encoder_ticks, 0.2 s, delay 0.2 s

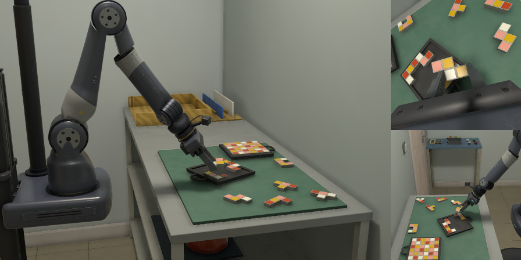R joints -2 27 118 -120 4 -48, 504 2 85, 61 -4 -79, -18 -98 -9, 48. Torso joints 508. Base. Camera 170 -1378 588, 19 94 -27, 98 -20 -1
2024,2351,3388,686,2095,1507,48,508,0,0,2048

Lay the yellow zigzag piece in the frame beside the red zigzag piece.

2013,2389,3315,684,1993,1357,38,508,0,0,2048
